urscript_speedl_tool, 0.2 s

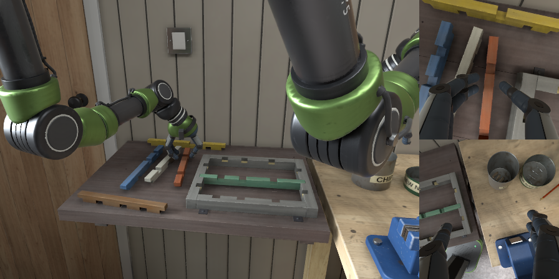R 367 252 670, 9 95 30, 95 1 -31, 126, tips 0 -75 146, 12 74 147, -12 74 147. L -87 421 928, -3 93 36, 100 5 -4, 34, tips 0 26 146, 12 -25 147, -12 -25 147. Base. Camera 464, 0 37 93, 100 1 0

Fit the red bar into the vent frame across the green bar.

speedl(in_tool([0.000, 0.000, 0.000, 0.00, 0.00, 0.00]), a=5) # right
rq_move(0) # right
set_thumb([0.000, 0.000, 0.000]) # right
set_index([0.000, 0.000, 0.000]) # right
set_middle([0.000, 0.000, 0.000]) # right
speedl(in_tool([-0.019, 0.000, 0.051, 0.00, 0.00, 0.00]), a=5) # left
rq_move(201) # left
set_thumb([0.000, -0.020, -0.003]) # left
set_index([0.000, 0.013, -0.001]) # left
set_middle([0.000, 0.020, -0.003]) # left
set_base([0.000, 0.000, 0.00])
